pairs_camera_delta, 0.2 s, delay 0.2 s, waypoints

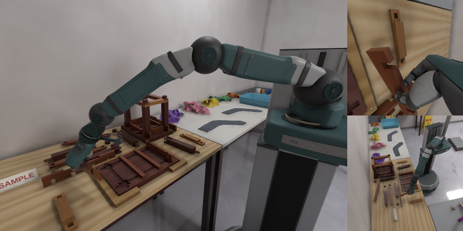R -338 181 617, -31 53 79, -56 58 -60, 1, tips 16 36 123, 16 58 125, 6 45 63. Base. Camera 1267, 0 -94 -33

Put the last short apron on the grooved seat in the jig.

position x=+20 y=-3 z=+9 grip=-1 thumb thumb_x=+2 thumb_y=+10 thumb_z=-3 index index_x=+2 index_y=-11 index_z=-4 middle middle_x=+0 middle_y=+0 middle_z=+0
